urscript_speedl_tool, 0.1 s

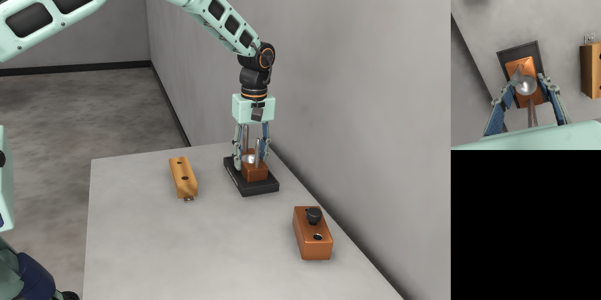R 74 471 818, 0 100 0, -96 0 -29, 57. Base. Camera 528, 1 47 88, 100 -1 0

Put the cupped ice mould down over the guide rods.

speedl(in_tool([0.000, 0.000, 0.014, 0.00, 0.00, 0.00]), a=5)
rq_move(167)
set_base([0.000, 0.000, 0.00])
